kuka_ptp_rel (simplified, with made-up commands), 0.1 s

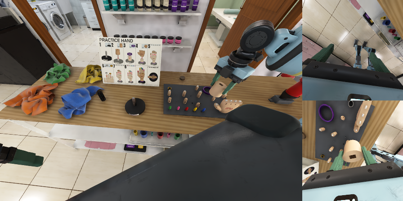R joints 74 92 -38 122 96 -97 116, 361 -455 990, 0 0 -100, -100 -8 0, 53. L joints 125 66 -77 139 -72 101 -105, 327 263 1032, 0 0 -100, 0 -100 0, 110. Torso joints 411. Base. Head -24 51. Camera 181 -31 1312, 57 -26 -78, -41 -91 0

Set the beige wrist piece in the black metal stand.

R: PTP_REL {A1 0.14, A2 -0.92, A3 0.35, A4 0.85, A5 -0.22, A6 -0.63, A7 -0.08}
R: GRIP(43.5)
